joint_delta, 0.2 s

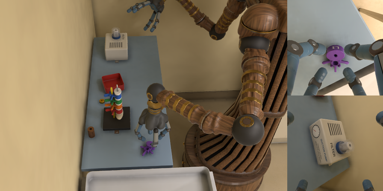R joints 80 23 -54 124 69 -88 46, 646 -327 199, 63 59 -50, 73 -66 16, 195, tips 0 -110 179, 109 0 179, 0 109 179, -109 0 179. L joints 87 85 -106 125 71 -81 57, 493 477 67, 4 7 -100, -96 -28 -6, 57, tips 0 38 178, 38 0 179, 0 -38 179, -38 0 179. Torso joints 352. Base. Camera 413 1451 1328, 9 -70 -71, -99 -12 0

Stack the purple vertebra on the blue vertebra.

Rt500500500i500500500m500500500r500500500 L498490487494483503503501t500500500i500500500m500500500r500500500 B500500500
